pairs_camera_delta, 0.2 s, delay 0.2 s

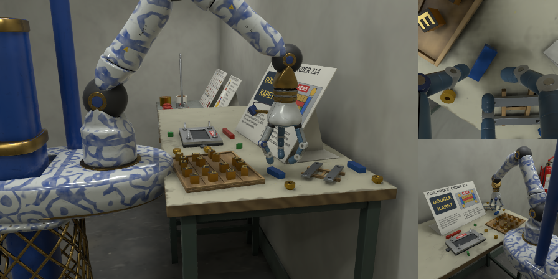R 190 47 993, 0 96 26, 90 -12 41, 42, tips 0 -35 145, 23 13 144, -23 13 144. Base. Camera 359, -2 -96 -26

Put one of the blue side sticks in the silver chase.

position x=+0 y=+1 z=+0 rotation rx=+0.1 ry=-0.1 rz=-0.4 grip=+6 thumb thumb_x=+0 thumb_y=+0 thumb_z=+1 index index_x=+0 index_y=+0 index_z=+2 middle middle_x=+0 middle_y=+0 middle_z=+2 | base forward=+0 left=+0 turn_left=+0.0
